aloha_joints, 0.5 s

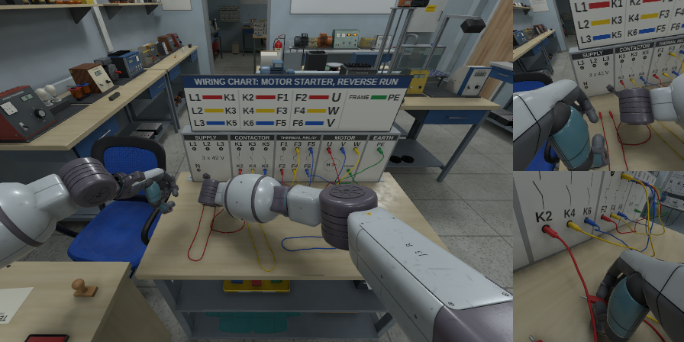R joints 82 3 -98 60 -144 87 -36, 826 77 799, 29 12 -95, 37 -93 0, 0, tips 24 42 133, 28 68 135, 9 54 85. L joints 52 68 -46 120 54 -53 64, 643 258 1024, 5 -42 -91, -100 -9 -1, 13, tips 24 -35 133, 26 -82 136, 9 -55 93. Torso joints 532. Base. Head 0 38. Camera 160 0 1521, 79 0 -62, 0 -100 0
[0.916, 1.188, -0.800, 2.103, 0.938, -0.917, 1.118, 0.11, 0.024, -0.035, 0.133, 0.026, -0.082, 0.136, 0.009, -0.055, 0.093, 1.437, 0.046, -1.717, 1.051, -2.519, 1.511, -0.630, 0.00, 0.024, 0.042, 0.133, 0.028, 0.068, 0.135, 0.009, 0.054, 0.085, 0.532, 0.000, 0.000, 0.000, -0.001, 0.663]

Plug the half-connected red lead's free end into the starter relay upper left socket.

[0.917, 1.189, -0.799, 2.104, 0.939, -0.918, 1.118, 0.11, 0.024, -0.035, 0.133, 0.026, -0.082, 0.136, 0.009, -0.055, 0.092, 1.518, 0.149, -1.704, 1.333, -2.453, 1.699, -0.522, 0.00, 0.026, 0.054, 0.128, 0.030, 0.057, 0.129, 0.009, 0.055, 0.078, 0.531, 0.000, 0.000, 0.000, -0.001, 0.663]
